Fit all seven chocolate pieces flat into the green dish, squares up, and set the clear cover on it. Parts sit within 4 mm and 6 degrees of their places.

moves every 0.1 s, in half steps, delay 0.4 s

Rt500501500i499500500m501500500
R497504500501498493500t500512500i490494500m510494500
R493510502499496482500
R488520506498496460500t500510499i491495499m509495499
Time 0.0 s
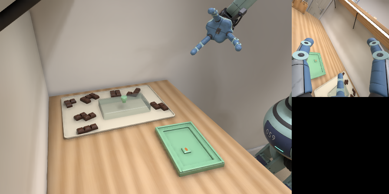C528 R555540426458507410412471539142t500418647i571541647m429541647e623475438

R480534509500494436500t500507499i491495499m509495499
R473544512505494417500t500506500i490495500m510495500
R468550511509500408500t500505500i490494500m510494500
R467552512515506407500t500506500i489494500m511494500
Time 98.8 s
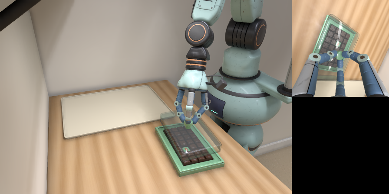C528 R533594389491591461404482480015t500482646i511506645m485508647e568461444

R504512501489498504500
R500510500491498505500
R499510502
R499510502
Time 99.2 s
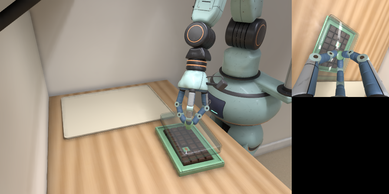C528 R534594388490590458404480481015t500483646i511506646m485508647e568461444

R500512500t499514493i491495494
R500512500
R500510500
R500510500t499514493i492495495
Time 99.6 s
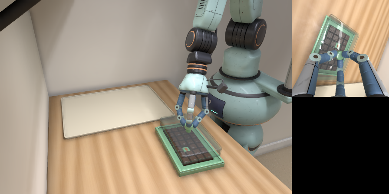C528 R534597388487587453405476482015t500483646i511506646m485508647e565462443

R500510500t499513493
R500510500t499514493
R502508501
R502504501t499514493m517486488
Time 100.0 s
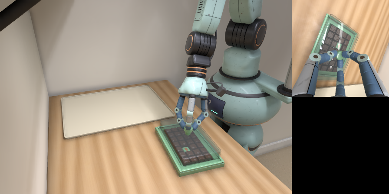C528 R533599388487587453405476481015t500483646i511506645m485508647e563464441

Rt499514493m517486489
R500502500
Rt499514493i492495496m516486489
Rt499514493
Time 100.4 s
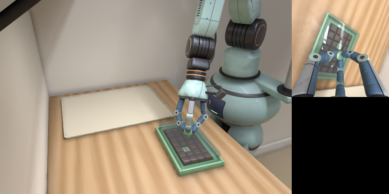C528 R533601388487587453405476482015t500482646i511506645m485508647e562465439

Rt500496499i504502500m497502500
hold
Rt500496499m496502500
Rt500495499i503502499m496501499
Rt500492500i503502499m496502499
Rt500491502i504503500m496503500
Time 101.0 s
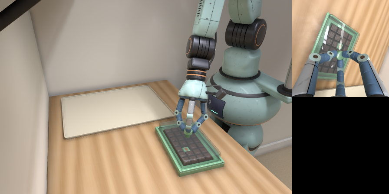C528 R534601388487587453405476482016t500482646i512506645m486508647e562465439

Ri506504502m494503501
Ri507504502m494503501
Ri507504502
Rt500499500i505503501
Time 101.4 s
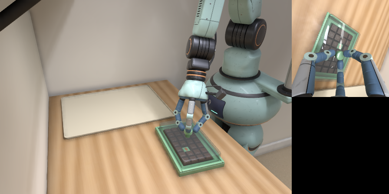C528 R534602388487587453405476482027t500475645i516509644m481511646e562465439

hold
hold
hold
R500488500t500490500i511507500m489506500
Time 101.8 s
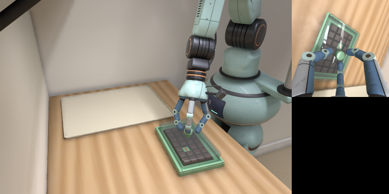C528 R534602388487587453405476482042t500469647i523513646m475514647e562465439

R500470500t500487500i513508500m487508500
R502444501
R505422507
R517412521
R529416538499502502500
